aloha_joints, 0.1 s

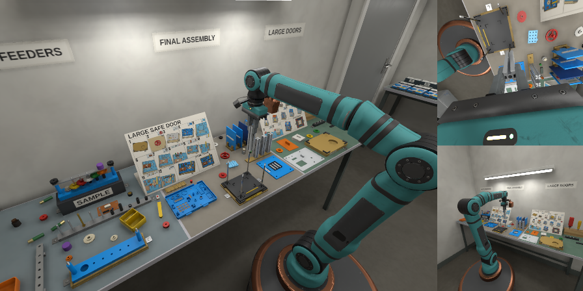R joints 7 -17 105 0 92 96, 473 -53 287, 0 0 -100, 97 -24 0, 21. Base. Camera 13 672 771, 56 -61 -56, -73 -68 1
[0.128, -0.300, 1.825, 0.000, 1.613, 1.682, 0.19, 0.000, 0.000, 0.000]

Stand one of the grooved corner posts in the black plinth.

[0.126, -0.301, 1.834, 0.000, 1.605, 1.684, 0.00, 0.000, 0.000, 0.000]
